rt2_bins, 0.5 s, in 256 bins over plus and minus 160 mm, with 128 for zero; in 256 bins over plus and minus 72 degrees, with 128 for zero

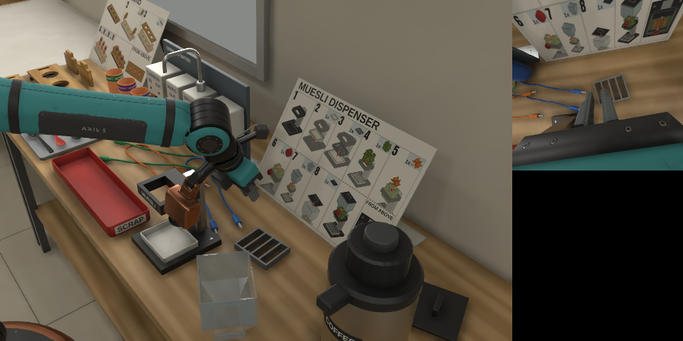R 686 -171 151, 43 8 -90, 18 -98 0, 14. Base. Camera 245 -946 835, 42 71 -57, 86 -51 0

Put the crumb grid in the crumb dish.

0 120 122 69 128 127 127 222 128 128 128
